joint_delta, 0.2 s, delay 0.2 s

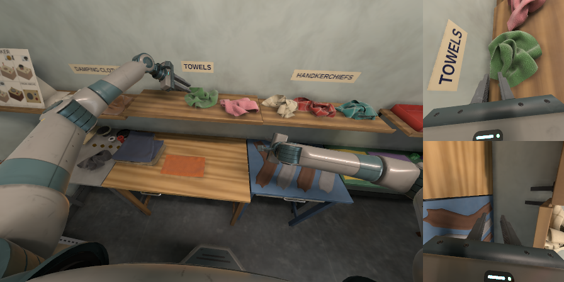R joints 65 50 -91 121 16 -72 5, 661 -239 1029, 74 0 -67, 66 -17 73, 41. L joints 77 37 -65 66 93 -55 -70, 879 214 1215, 52 -55 -65, -83 -16 -53, 26. Torso joints 883. Base. Camera 136 8 1607, 67 7 -74, 10 -100 0

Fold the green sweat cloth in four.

L502489503476504497485500 B500500500
